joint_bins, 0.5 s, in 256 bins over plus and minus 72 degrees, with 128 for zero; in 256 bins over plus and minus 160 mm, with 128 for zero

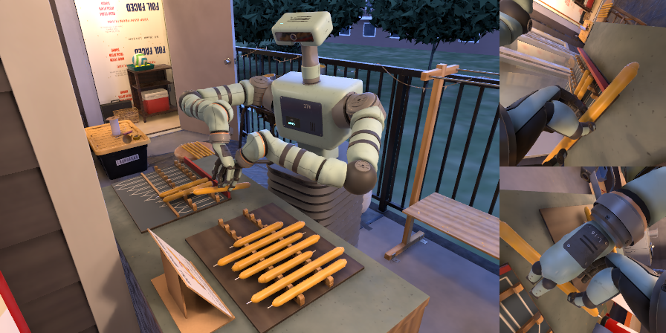R joints 92 40 -66 98 101 -85 9, 522 -5 985, 33 -30 -90, 10 95 -28, 29, tips 12 19 105, 18 60 106, 4 60 106. L joints 69 42 -54 111 85 -68 0, 482 -16 941, 36 -7 -93, 1 100 -7, 15, tips 13 -26 104, 17 -53 105, 4 -53 106. Torso joints 218. Base. Camera 1080 711 1468, -63 -64 -44, -70 71 -4

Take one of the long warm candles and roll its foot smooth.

128 124 123 121 128 124 125 89 128 128 128 128 128 128 128 128 128 128 128 128 128 128 128 128 1 128 128 128 128 128 128 128 128 128 128 128 128 128
